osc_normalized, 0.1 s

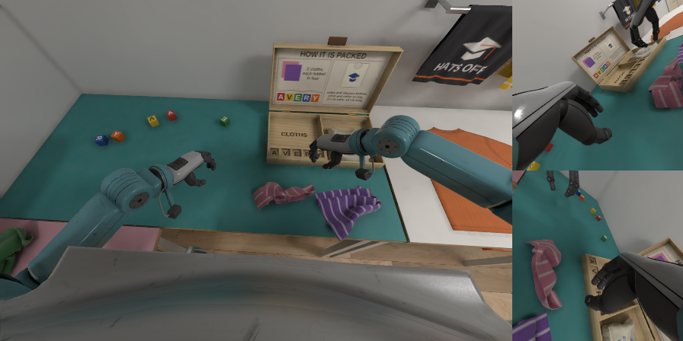R 444 -178 913, 0 0 -100, 65 76 0, 24, tips 15 28 124, 21 66 125, 4 68 125. L 381 166 913, 22 -23 -95, -87 39 -29, 35, tips 15 -22 124, 21 -72 126, 4 -72 125. Base. Head 3 60. Camera 112 4 1417, 50 3 -87, 6 -100 0

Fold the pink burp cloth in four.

[-0.007, 0.002, -0.014, 0.000, 0.000, 0.079, 0.42, 0.000, 0.000, 0.000, 0.000, 0.000, 0.000, 0.000, 0.000, 0.000, -0.024, -0.069, -0.015, -0.035, -0.037, -0.012, 0.28, 0.000, 0.000, 0.000, 0.000, 0.000, 0.000, 0.000, 0.000, 0.000, 0.000, 0.000, 0.000, 0.000, 0.000]
